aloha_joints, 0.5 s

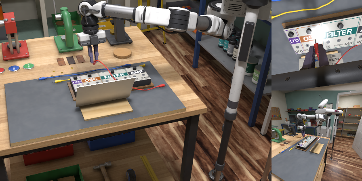R joints -70 112 98 71 74 97 50, 720 368 148, -12 13 -98, -75 -66 1, 11. Torso joints 645. Base. Camera 131 1635 909, 25 -80 -55, -95 -31 2
[-1.225, 1.958, 1.714, 1.246, 1.291, 1.685, 0.871, 0.10, 0.645, 0.000, 0.000, 0.000]

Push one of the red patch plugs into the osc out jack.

[-0.991, 1.983, 2.036, 1.253, 1.582, 1.861, 0.819, 0.00, 0.645, 0.000, 0.000, 0.000]
